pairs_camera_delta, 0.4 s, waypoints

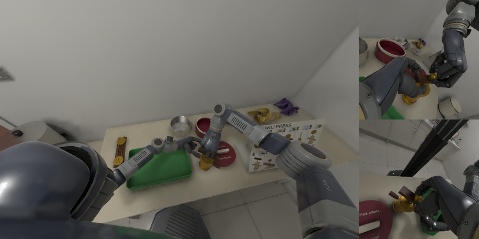R 161 173 628, 0 66 75, -43 68 -59, 19, tips 15 30 123, 24 62 124, 6 65 124, -10 40 63, -21 40 56. L 115 170 659, 83 55 -9, -49 66 -57, 39, tips 15 -20 124, 24 -74 125, 6 -74 125, -10 -40 66, -22 -39 60. Base. Head 20 49. Camera 760, 0 -66 -75

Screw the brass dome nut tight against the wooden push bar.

R: position x=+2 y=+2 z=-1 rotation rx=-0.2 ry=+29.5 rz=+33.7 grip=-14 thumb thumb_x=+2 thumb_y=+21 thumb_z=-7 index index_x=-2 index_y=-10 index_z=-3 middle middle_x=-1 middle_y=-11 middle_z=-4 ring ring_x=+0 ring_y=+0 ring_z=-4 little little_x=+0 little_y=+1 little_z=-3 | L: position x=+1 y=+0 z=+0 rotation rx=+0.0 ry=-0.1 rz=+0.0 grip=+1 thumb thumb_x=+0 thumb_y=+0 thumb_z=+0 index index_x=+0 index_y=-1 index_z=+0 middle middle_x=+0 middle_y=-1 middle_z=+0 little little_x=+0 little_y=+0 little_z=+0 | base forward=+0 left=+0 turn_left=+0.0
